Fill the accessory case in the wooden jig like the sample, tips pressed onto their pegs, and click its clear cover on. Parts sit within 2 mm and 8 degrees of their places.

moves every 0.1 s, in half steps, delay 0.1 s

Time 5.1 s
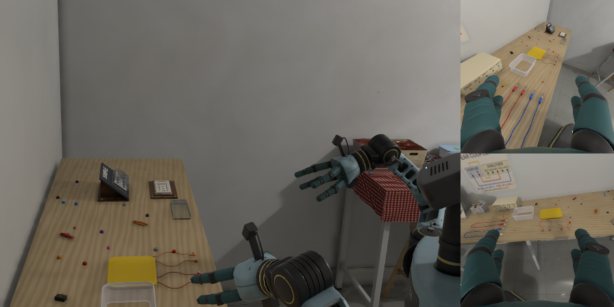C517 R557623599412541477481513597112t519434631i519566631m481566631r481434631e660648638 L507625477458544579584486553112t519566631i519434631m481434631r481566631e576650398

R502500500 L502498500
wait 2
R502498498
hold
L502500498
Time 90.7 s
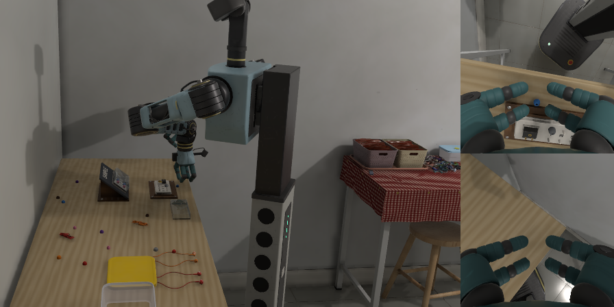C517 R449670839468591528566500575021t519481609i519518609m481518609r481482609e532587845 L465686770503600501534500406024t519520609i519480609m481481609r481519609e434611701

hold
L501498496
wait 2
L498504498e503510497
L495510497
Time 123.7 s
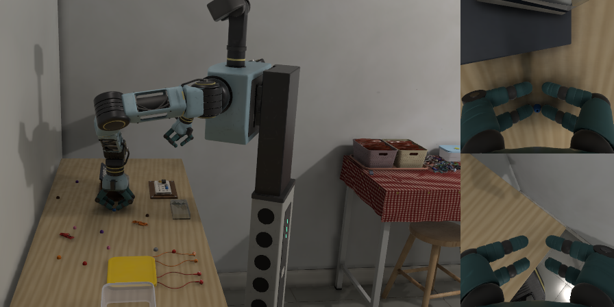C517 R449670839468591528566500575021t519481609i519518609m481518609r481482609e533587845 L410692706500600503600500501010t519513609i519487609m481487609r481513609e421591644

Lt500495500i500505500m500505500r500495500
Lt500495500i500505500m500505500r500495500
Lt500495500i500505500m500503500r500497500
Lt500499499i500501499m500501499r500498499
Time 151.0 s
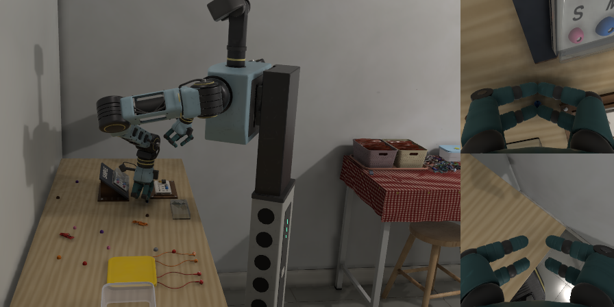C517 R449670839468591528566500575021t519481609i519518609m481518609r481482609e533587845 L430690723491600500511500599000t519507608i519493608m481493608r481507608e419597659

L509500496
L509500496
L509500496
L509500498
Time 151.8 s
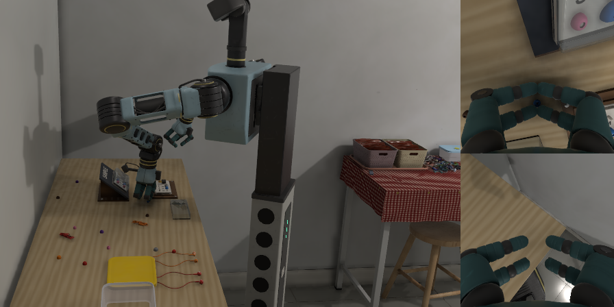C517 R449670839468591528566500575021t519481609i519518609m481518609r481482609e533587845 L433690723491600501511500599000t519507608i519493608m481493608r481507608e419598659

L511500496
L511496496
L507490497e497490503
L500486498
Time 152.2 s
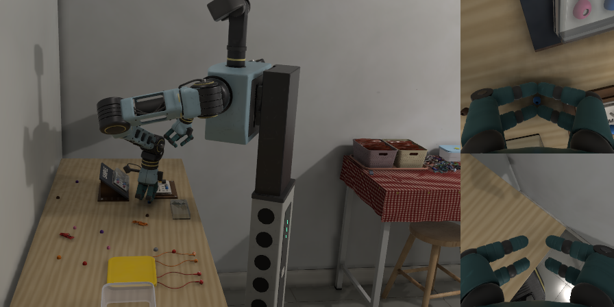C517 R449670839468591528566500575021t519481609i519518609m481518609r481482609e533587845 L435690723491600501511500599000t519507608i519493608m481493608r481507608e419598659

L494484499
L494484499
L494488499
hold
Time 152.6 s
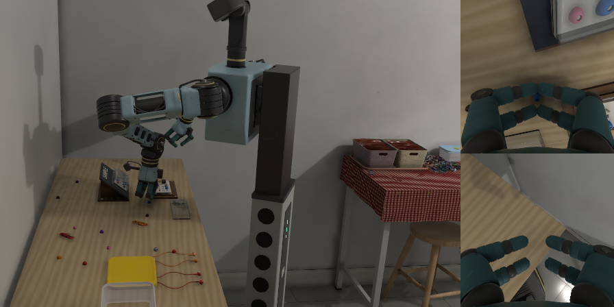C517 R449670839468591528566500575021t519481609i519518609m481518609r481482609e533588845 L434688723491600501511500599000t519507608i519493608m481493608r481507608e418596659

hold
hold
L498502498500502498500
L494506499499504494500t500502500i500498500m500498500r500502500
L492508498500506492500t500507501i500493501m500493501r500507501
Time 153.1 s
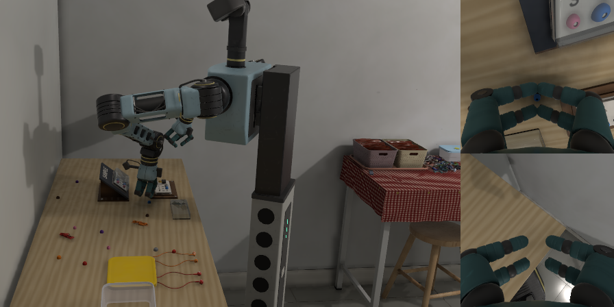C517 R449670839468591528566500575021t519481609i519518609m481518609r481482609e533588845 L434687723491600501511500599000t519507608i519493608m481493608r481507608e418596659

L492510500500506492500t500510501i500489501m500490501r500510501
L494512499t500509501m500491501r500509501
L498514498t500505500
L498516498
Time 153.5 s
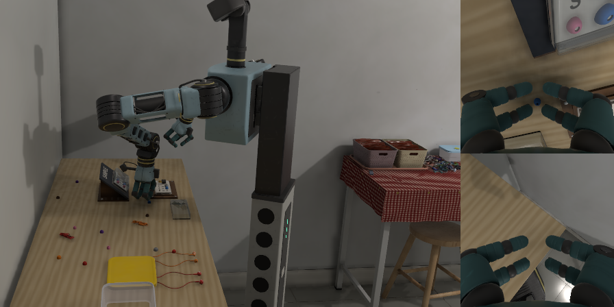C517 R449670839468591528566500575021t519481609i519518609m481518609r481482609e533588845 L432689723496600501514500599015t519516609i519485609m481485609r481515609e418596658

L500518498
L500516498
L502510498500500500500
L502504498
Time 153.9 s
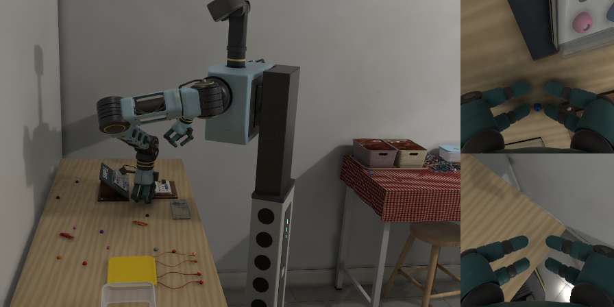C517 R449670839468591528566500575021t519481609i519518609m481518609r481482609e533588845 L432692723496600500514500599019t519518609i519482609m481482609r481518609e419598659

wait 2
L500498498
L502494498
hold
L502494498
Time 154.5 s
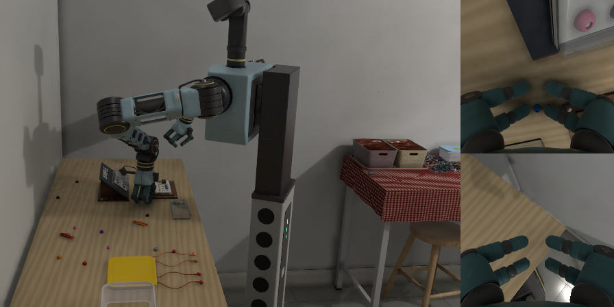C517 R449670839468591528566500575021t519481609i519518609m481518609r481482609e533588845 L432692723496600500514500599019t519518609i519482609m481482609r481518609e419598659

hold
L500498498
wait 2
Lt500495500i500505500m500505500r500495500
L500500498
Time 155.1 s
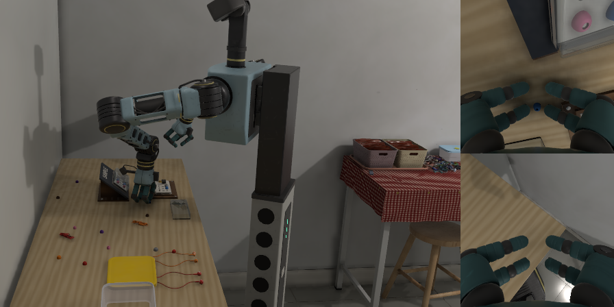C517 R449670839468591528566500575021t519481609i519518609m481518609r481482609e533588845 L432692723496600500514500599019t519518609i519482609m481482609r481518609e419598659

Lt500495500i500505500m500505500r500495500
Lt500495500i500505500m500505500r500495500
Lt500495500i500505500m500505500r500495500
Lt500495500i500505500m500505500r500495500
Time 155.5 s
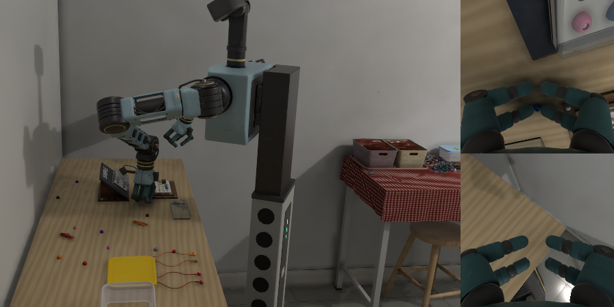C517 R449670839468591528566500575021t519481609i519518609m481518609r481482609e533588845 L432692723496600500514500599007t519511609i519488609m481488609r481512609e419598659

Lt500495500i500505500m500505500r500495500
Lt500496500i500505500m500500501r500497500
Lt500500499i500502498m500502498r500498498
hold
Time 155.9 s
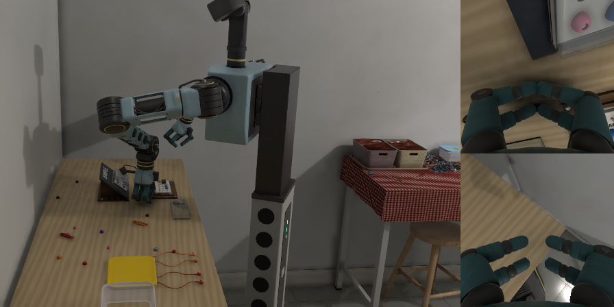C517 R449670839468591528566500575021t519481609i519518609m481518609r481482609e533588845 L432692723496600500514500599000t519506610i519493610m481491610r481508610e419598659

hold
Lt500499499
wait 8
L500498498
L500496498
L500494498
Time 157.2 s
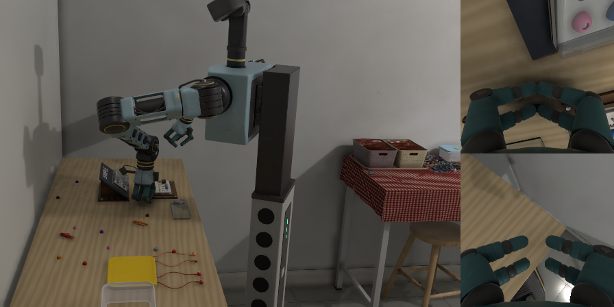C517 R449670839468591528566500575021t519481609i519518609m481518609r481482609e533588845 L432692723496600500514500599000t519507608i519493608m481491609r481509609e419598659

hold
hold
hold
L500498498500502502500
L502498498501502504500
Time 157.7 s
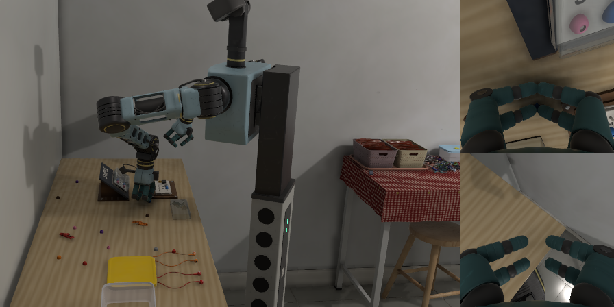C517 R449670839468591528566500575021t519481609i519518609m481518609r481482609e533588845 L432691723496600500514500599000t519507608i519493608m481491609r481509609e419597659

L502496498503504507500
L504496499504506511500
L502496498503510515500
L504496499504512517500
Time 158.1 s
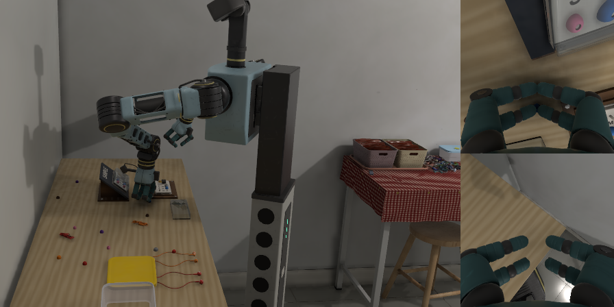C517 R449670839468591528566500575021t519481609i519518609m481518609r481482609e533588845 L432691723493600501516500599000t519507608i519493608m481491609r481509609e418597659

L504494499504512519500
L504494499504512519500
L504494501504510517500
L504494501505510515500m500502500r500499500
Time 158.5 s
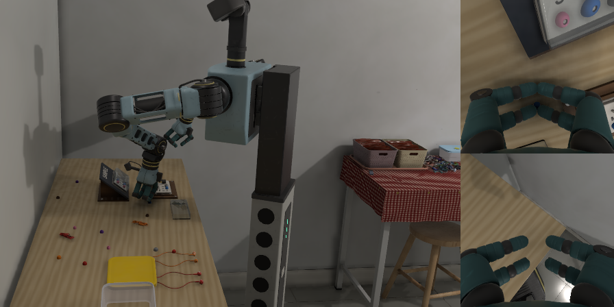C517 R449670839468591528566500575021t519481609i519518609m481518609r481482609e533588845 L432690724483598504523500597000t519507608i519493608m481492608r481508608e418597660

L504496501504508511500r500499500
L502498498502506509500m500501500
Li500502499
Lm500501499
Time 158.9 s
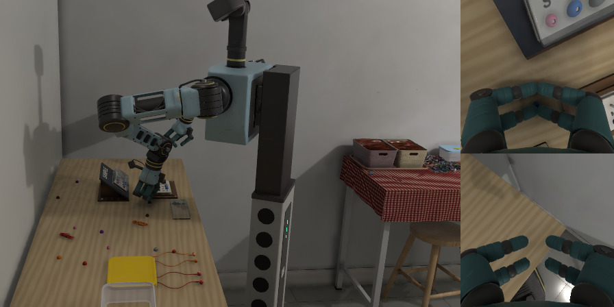C517 R449670839468591528566500575021t519481609i519518609m481518609r481482609e533588845 L432689724476597507528500596000t519507608i519493608m481493608r481507608e418597661

hold
Lr500499499
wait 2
L501498496499498496500i500500499m500499500
L501500496498496491500t500504500i500496500m500496500r500504500
L501500496497494487500t500509501i500491501m500492501r500508501
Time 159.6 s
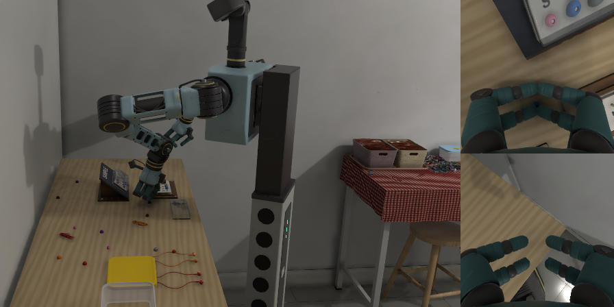C517 R449670839468591528566500575021t519481609i519518609m481518609r481482609e533588845 L432689724475597507528500596000t519507608i519493608m481493608r481507608e418597661

L500502498495494485500t500510501i500491501m500491501r500510501
L498504498494494480500r500507501
L496506499495494476500e500494502
L494508499495492476500
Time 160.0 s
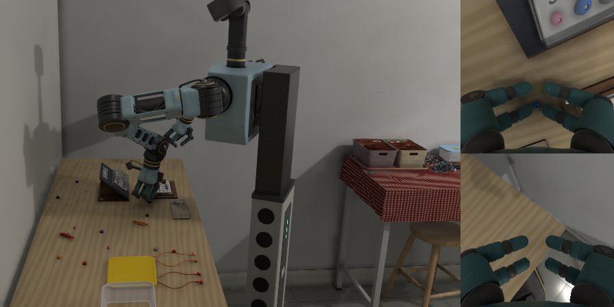C517 R449670839468591528566500575021t519481609i519518609m481518609r481482609e533588845 L433690724483599504525501597016t519516609i519485609m481485609r481516609e418597660

L496506499496494479500i500499500
hold
hold
L500500498
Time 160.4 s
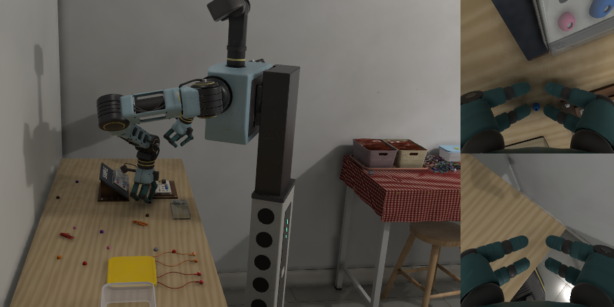C517 R449670839468591528566500575021t519481609i519518609m481518609r481482609e533587845 L432691724496600501521500598018t519517609i519483609m481483609r481517609e418596660

hold
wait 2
L503502497
L505506495
hold
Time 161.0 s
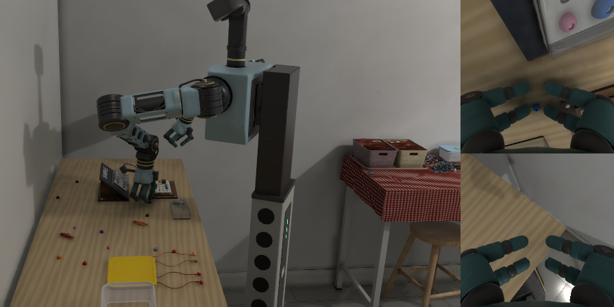C517 R449670839468591528566500575021t519481609i519518609m481518609r481482609e533587845 L432691724496600501521500598018t519517609i519483609m481483609r481517609e418596660

hold
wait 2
Lt500495500i500505500m500505500r500495500
L503500497
Lt500495500i500505500m500505500r500495500
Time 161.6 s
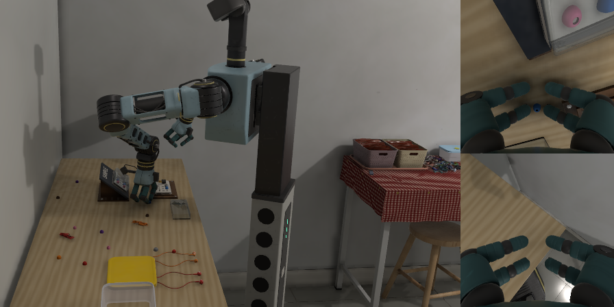C517 R449670839468591528566500575021t519481609i519518609m481518609r481482609e533587845 L432692724496600501521500598017t519516609i519484609m481484609r481516609e418597660

Lt500499500i500501500m500501500r500499500
Lt500498498i500503498m500503498r500497498
Lt500497500i500503500m500503500r500497500
Lt500498499i500503499m500502499r500498499
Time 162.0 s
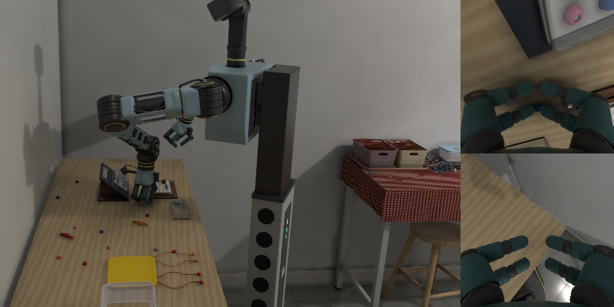C517 R449670839468591528566500575021t519481609i519518609m481518609r481482609e533587845 L433692723496600501521500598007t519512608i519488609m481489608r481511608e418597660

Lt500498499i500503498m500503498r500497498
Lt500500499i500501500m500501500r500499500
Lt500499500i500502499m500503499r500497499
Lt500499500i500502499m500503499
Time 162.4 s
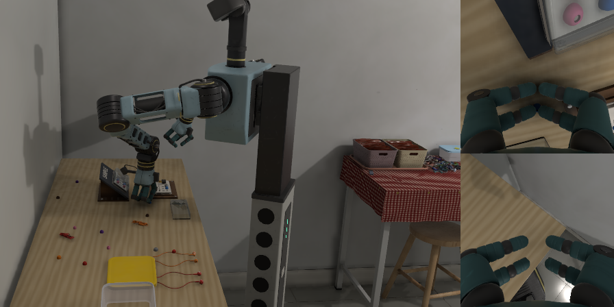C517 R449670839468591528566500575021t519481609i519518609m481518609r481482609e533587845 L433692723496600501521500598002t519509608i519491608m481491608r481509608e418597660

Lt500498500
Lt500500501i500499501m500500501r500501501
Lt500501501i500498502
Lr500501502
Lm500499501
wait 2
Lt500495500i500505500
Lr500500499
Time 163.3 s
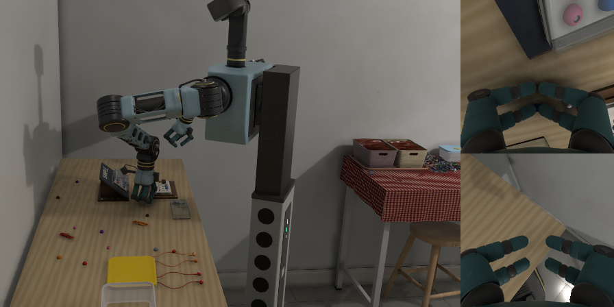C517 R449670839468591528566500575021t519481609i519518609m481518609r481482609e533587845 L432692723496600501521500598002t519509609i519491609m481490609r481510610e418597660

Lt500497500i500503500m500501500r500499499
L500498498t500501499i500501498m500503498r500497498
hold
Lt500499499i500502498m500504499r500495499
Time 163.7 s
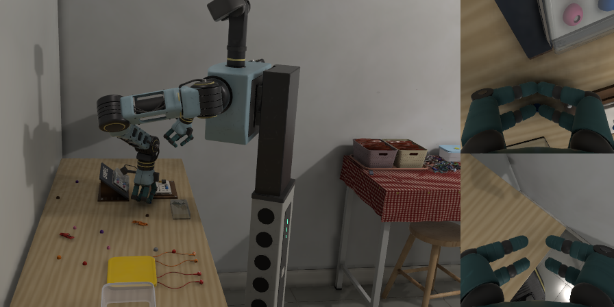C517 R449670839468591528566500575021t519481609i519518609m481518609r481482609e533587845 L432692723496600501521500598000t519507609i519493609m481491609r481509609e418597660

Lt500498499i500503498m500505498r500495498
Lt500497499i500504498r500494498
Lt500499499i500502499m500504498r500496498
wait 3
L500498498
hold
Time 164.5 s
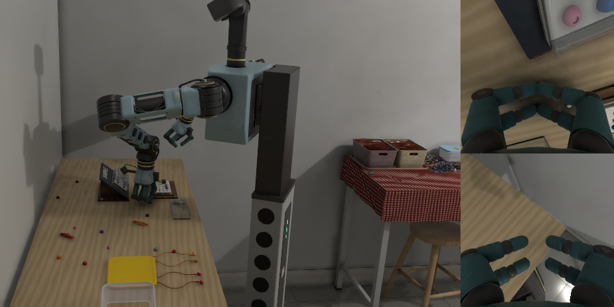C517 R449670839468591528566500575021t519481609i519518609m481518609r481482609e533587845 L432692723496600501521500598000t519507608i519494608m481492609r481508610e418596660

L500496498
hold
hold
hold
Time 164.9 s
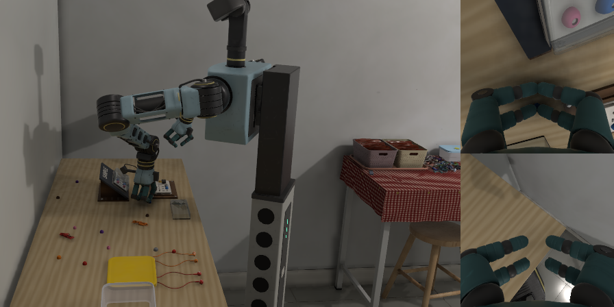C517 R449670839468591528566500575021t519481609i519518609m481518609r481482609e533587845 L432691723496600501521500598000t519507608i519494608m481492610r481508610e418596660

L500498498i500501499
hold
hold
Lt500499500
L502498498
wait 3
L501498496i500502499
hold
hold
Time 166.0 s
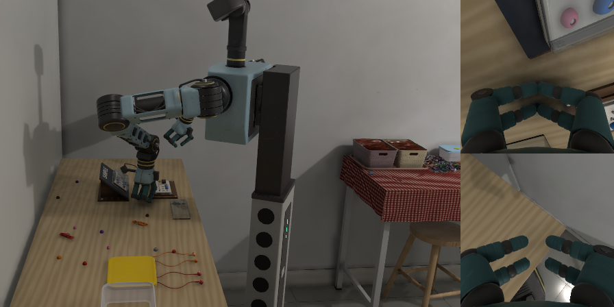C517 R449670839468591528566500575021t519481609i519518609m481518609r481482609e533587845 L432691723496600501521500598000t519507609i519493608m481492610r481508610e418596660

hold
L502498498500500502500
L502498500501502504500
L502496500502504509500
L502496500504506511500
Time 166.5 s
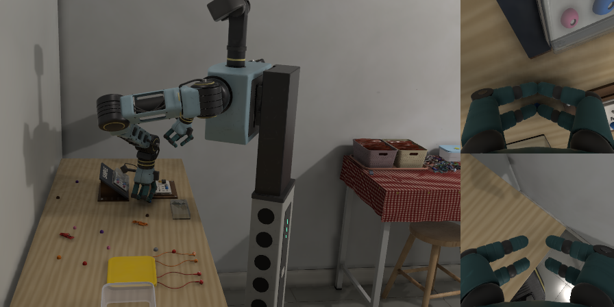C517 R449670839468591528566500575021t519481609i519518609m481518609r481482609e533587845 L432691723495600501522500598000t519507609i519494609m481492610r481508610e418596660

L504494501507508516500
L503492503508510520500
L505492505509512524500
L505492505509514524500
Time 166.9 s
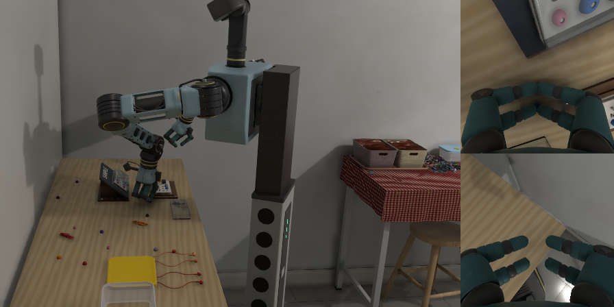C517 R449670839468591528566500575021t519481609i519518609m481518609r481482609e533587845 L432690724487599504526499597000t519507609i519494609m481492610r481508610e418596660

L505492503507514524500
L504492501507512524500
L504492501507510522500
L504494501506508518500
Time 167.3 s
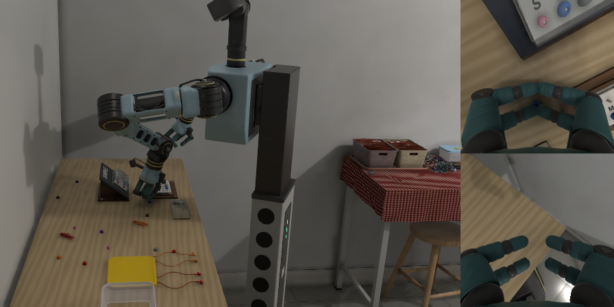C517 R449670839468591528566500575021t519481609i519518609m481518609r481482609e533587845 L433688725474596510533500594000t519507609i519494609m481493609r481506609e418596661

L504496501505508513500
hold
L502498500501502506500
hold
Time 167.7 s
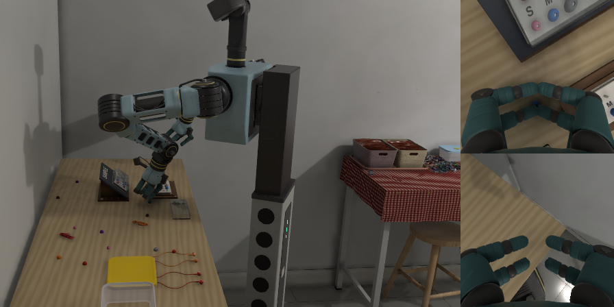C517 R449670839468591528566500575021t519481609i519518609m481518609r481482609e533587845 L433688726466593514537500593000t519507609i519494609m481493609r481506609e418597662

hold
hold
hold
L501502496497500493500t500500499i500501499m500501499r500499499
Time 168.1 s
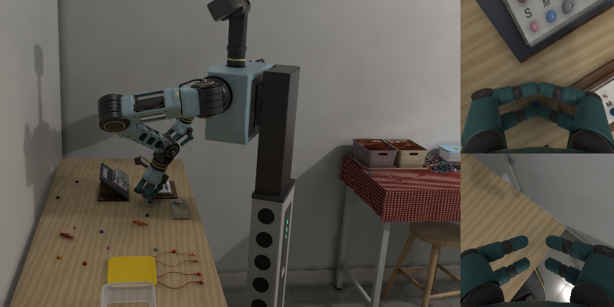C517 R449670839468591528566500575021t519481609i519518609m481518609r481482609e533587845 L433687726465593514537501593000t519507609i519494609m481493609r481506609e418597662

L501502496495500485500t500504500i500496500m500496500r500504500
L501504496492500480500t500509500i500491500m500491500r500509500e496482499
L500502498491500477500t500510501i500489501m500490501r500510501
L499506496489500475500r500508500
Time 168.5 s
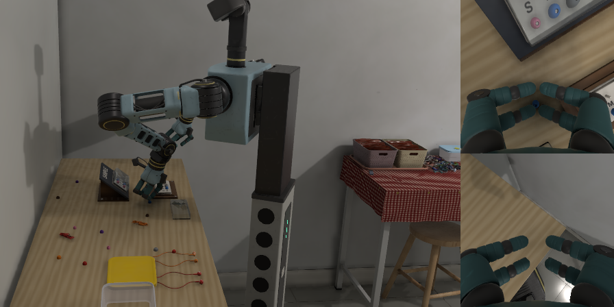C517 R449670839468591528566500575021t519481609i519518609m481518609r481482609e533587845 L433688725472595511537500593008t519512609i519489609m481488609r481511609e418596662

L497508495488500471500m500496500
L495508493490500471500t500501500r500502500
L495506493489500473500
L497504493492500480500
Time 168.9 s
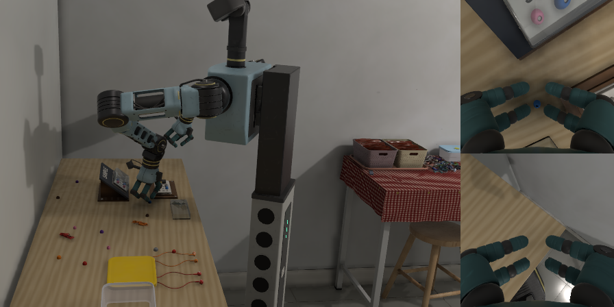C517 R449670839468591528566500575021t519481609i519518609m481518609r481482609e533588845 L433690725488599504538501593019t519518609i519482610m481483609r481517609e418594662

L499504496495500485500
L501502496498500491500
hold
hold
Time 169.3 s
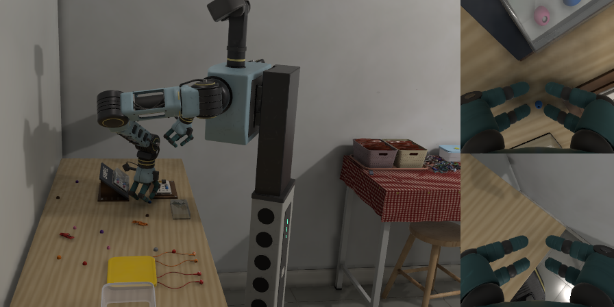C517 R449670839468591528566500575021t519481609i519518609m481518609r481482609e533588845 L433690724496600502538500593019t519518609i519482610m481483609r481517609e418594661

hold
L502504500
L501508504
hold
L500506502
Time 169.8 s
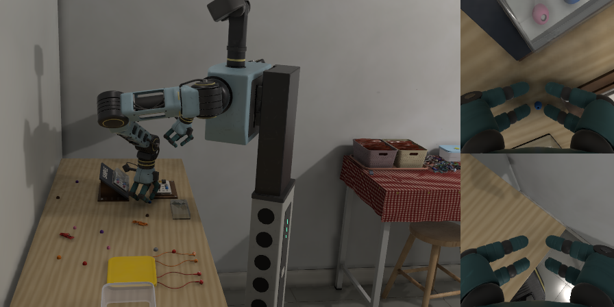C517 R449670839468591528566500575021t519481609i519518609m481518609r481482609e533588845 L433691725496600501538500593019t519518609i519482610m481483609r481517609e418594662

L500502498500500500500
hold
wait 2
Lt500495500i500506500m500505500r500495500
L502500498
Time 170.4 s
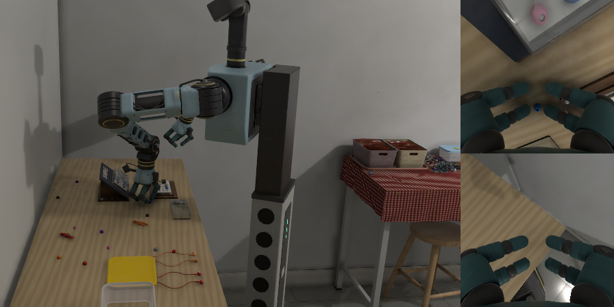C517 R449670839468591528566500575021t519481609i519518609m481518609r481482609e533588845 L433692725497600501538500593019t519518609i519482610m481483609r481517609e418595662

Lt500495500m500505500r500495500
Lt500495500i500506500m500505500r500495500
Lt500495500i500505500m500505500r500495500
Lt500495500i500505500m500505500r500495500
